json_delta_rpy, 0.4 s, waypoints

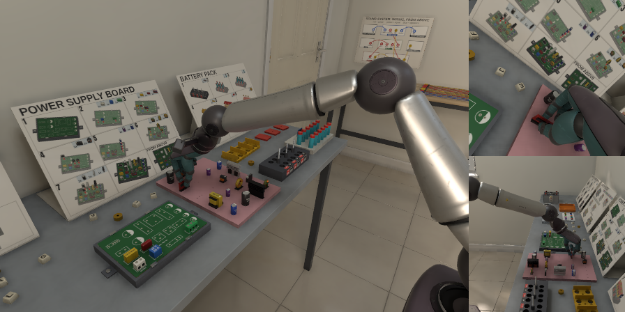R 737 82 817, 0 0 -100, 100 6 0, 0, tips 15 39 124, 16 56 125, 7 44 74, -10 40 66, -22 39 59. Base. Camera 182 515 1251, 58 -68 -45, -76 -65 2

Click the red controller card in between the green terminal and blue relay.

{"arm": {"position": {"x": -3.6, "y": 3.3, "z": 17.9}, "grip": 0.01, "thumb": {"thumb_x": 1.0, "thumb_y": 12.0, "thumb_z": -4.0}, "index": {"index_x": 2.0, "index_y": -12.0, "index_z": -4.0}, "middle": {"middle_x": 0.0, "middle_y": 0.1, "middle_z": -5.3}, "ring": {"ring_x": 0.1, "ring_y": -0.1, "ring_z": -5.3}, "little": {"little_x": 1.4, "little_y": 0.0, "little_z": -4.1}}, "base": {"forward": -0.1, "left": -0.1, "turn_left": 0.0}}
